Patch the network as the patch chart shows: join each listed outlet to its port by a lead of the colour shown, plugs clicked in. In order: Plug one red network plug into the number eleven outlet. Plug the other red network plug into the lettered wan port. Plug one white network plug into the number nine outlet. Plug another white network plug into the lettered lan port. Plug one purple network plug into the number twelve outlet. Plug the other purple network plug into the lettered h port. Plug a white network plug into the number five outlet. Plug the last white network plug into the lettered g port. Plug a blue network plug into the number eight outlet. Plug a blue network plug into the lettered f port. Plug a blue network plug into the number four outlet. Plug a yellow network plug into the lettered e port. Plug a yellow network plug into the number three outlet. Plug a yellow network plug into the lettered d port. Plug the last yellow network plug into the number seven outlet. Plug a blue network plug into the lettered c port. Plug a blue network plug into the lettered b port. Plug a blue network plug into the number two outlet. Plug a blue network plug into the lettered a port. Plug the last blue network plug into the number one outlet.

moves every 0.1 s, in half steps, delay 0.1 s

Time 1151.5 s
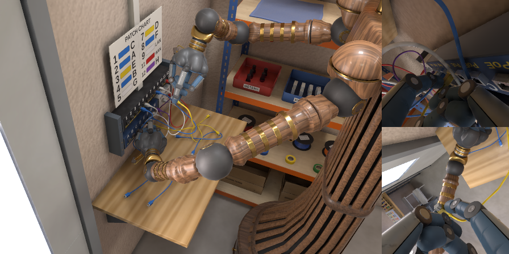C541 R496686501467585458593521470000t500520647i511501680m500476608r483499683e561676613 L465759546484500599401500484000t500479648i511494678m500524605r489494677e527684424

hold
L490496505
L494496505
L502498502
L508498501
L508498501
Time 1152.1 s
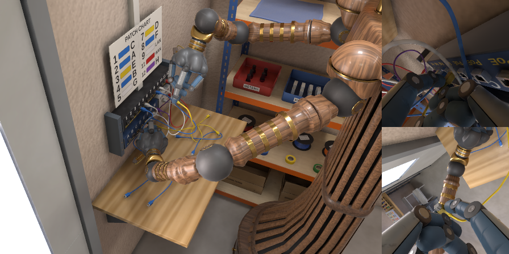C541 R496686502467585458593521470000t500520648i511501680m500476608r483499683e561676613 L467759546483500599401500483000t500479649i511499678m500524605r489499678e527684423

L508498499
hold
hold
hold
hold
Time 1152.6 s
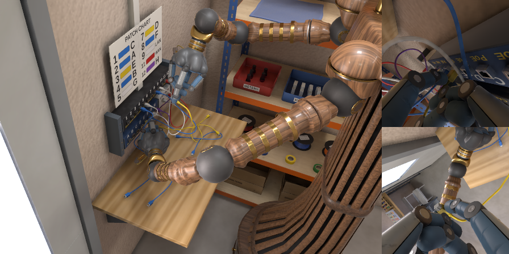C541 R496686502467585458593521470000t500520647i511501680m500476608r483499683e561676613 L468759547483500599401500483000t500479648i511503678m500524605r489503678e528684422

hold
hold
Lt500495492i508500501r492500501
Lt500495493
hold
Lt500495495i508500500r492500500
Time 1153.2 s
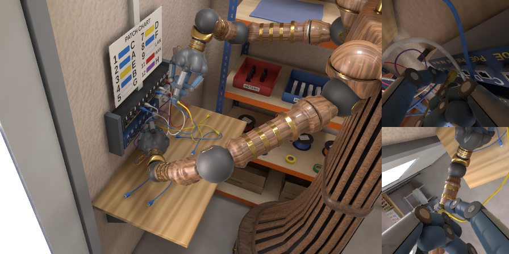C541 R496686502467585458593521470000t500520647i511501680m500476608r483499683e561676613 L468759546483500598402500483000t500479647i515503678m500525604r486503678e528684422

Lt500495495i504498500r495498500
Li502497500r497498500
Lt500494492i499497501r499498502
Lr500498501
Lt500495492
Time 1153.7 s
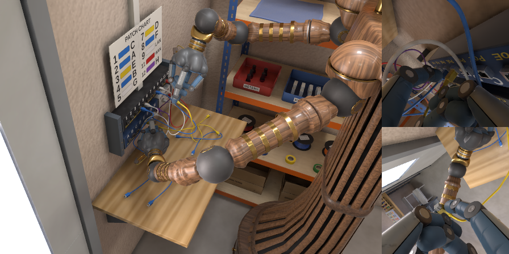C541 R496686502467585458593521470000t500520647i511501680m500476608r483499683e561676613 L468759546483500598402500483000t500479647i521501679m500524605r480501678e528684421

hold
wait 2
Lt500495495
hold
Lt500495496
hold
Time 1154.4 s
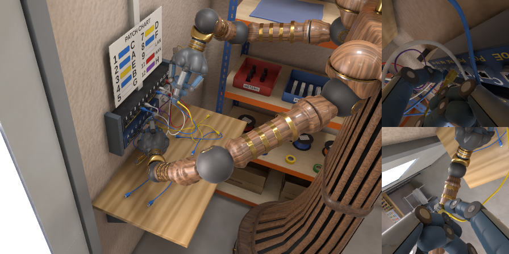C541 R496686502467585458593521470000t500520647i511501680m500476608r483499683e561676613 L468759546483500598402500483000t500479648i520500679m500525605r481500678e528684421

Lt500494492
Lt500495492
Lt500495492
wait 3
Lt500495495
hold
Lt500495496
Lt500495495
Lt500494492
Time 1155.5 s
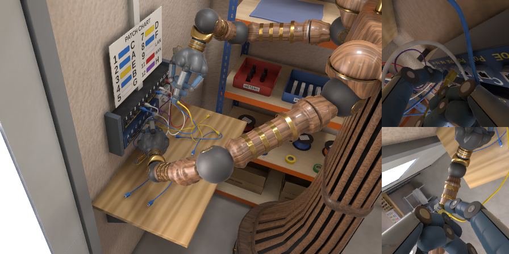C541 R496686502467585458593521470000t500520647i511501680m500476608r483499683e561676613 L468759546483500598402500483000t500479648i520500679m500525605r481500678e528684421

Lt500495492
Lt500495492
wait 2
Lt500495495
hold
Lt500495495
Lt500495495
hold
L504498500t500495492
